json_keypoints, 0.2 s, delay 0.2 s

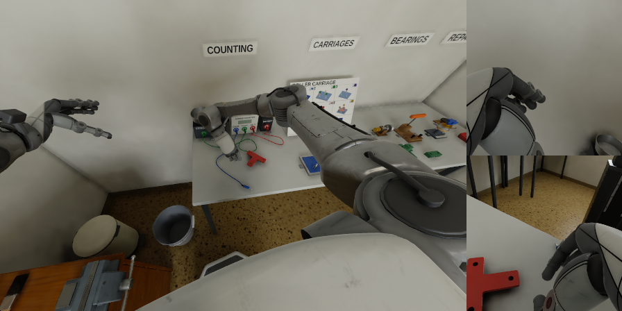R 568 -229 80, 4 -41 -91, -100 1 -5, 11, tips 17 31 122, 18 70 124, 7 47 80, -11 43 71. L 617 199 388, 36 -69 -63, -93 -27 -24, 104, tips 9 10 133, 25 -112 135, 7 -113 135, -11 -113 131. Base. Camera 127 -27 676, 58 -23 -78, -37 -93 0
{"right": {"points": [563.9, -180.5, 189.4, 583.7, -229.4, 80.6, 553.1, -229.2, 79.2], "thumb": [16.6, 31.5, 121.9], "index": [18.2, 69.8, 123.9], "middle": [6.6, 46.8, 80.1], "ring": [-10.8, 43.0, 71.1]}, "left": {"points": [573.8, 282.3, 462.8, 559.4, 182.9, 372.7, 674.8, 216.1, 402.4], "thumb": [8.8, 9.9, 133.1], "index": [24.9, -112.5, 134.8], "middle": [6.5, -112.5, 135.3], "ring": [-11.4, -113.2, 131.3]}, "base": [0.0, 0.0, 0.000]}

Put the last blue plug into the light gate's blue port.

{"right": {"points": [538.4, -164.8, 178.6, 539.6, -217.5, 69.7, 510.3, -207.6, 68.9], "thumb": [16.5, 30.9, 122.0], "index": [18.1, 69.6, 123.9], "middle": [6.3, 47.3, 79.9], "ring": [-10.8, 43.0, 71.2]}, "left": {"points": [573.8, 281.9, 462.9, 559.4, 182.5, 372.6, 674.8, 215.7, 402.5]}, "base": [0.2, 0.0, 0.000]}
